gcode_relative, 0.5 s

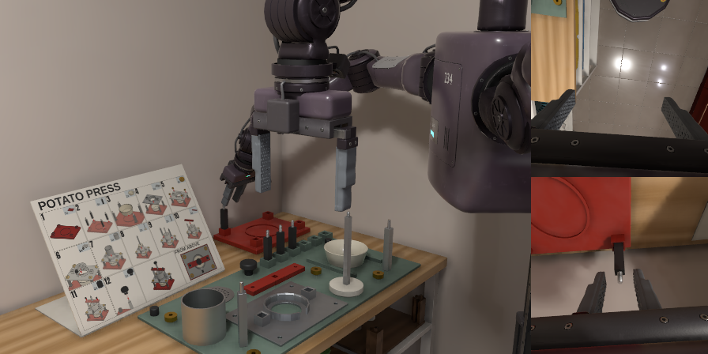R 556 -608 134, 35 -31 -88, 64 76 -1, 34. L 377 277 423, 0 0 -100, -78 62 0, 110. Base. Camera 393 926 615, 4 -96 -26, -100 -4 -1

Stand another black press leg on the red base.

T1 G91 G1 X-46.4 Y40.1 Z20.6 A-4.6 B20.6 C20.3 S34.1
T2 G91 G1 X0.3 Y0.1 Z-0.1
